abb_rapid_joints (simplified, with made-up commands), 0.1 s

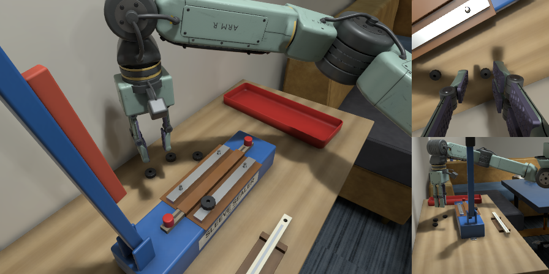R joints 17 106 -81 76 -76 101 -101, 760 230 118, 0 1 -100, 29 96 1, 34. Torso joints 540. Base. Camera 394 417 461, 58 -51 -63, -67 -74 -2
MoveAbsJ [16.7,105.9,-81.4,76.4,-76.2,101.5,-101.0], v10, fine, tool0;
g_MoveTo 34.0;
Set_torso [540.1];
Set_base [0.0,0.0,0.0];

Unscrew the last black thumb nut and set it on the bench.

MoveAbsJ [21.5,107.4,-79.1,88.9,-72.6,100.4,-83.1], v500, fine, tool0;
g_MoveTo 33.1;
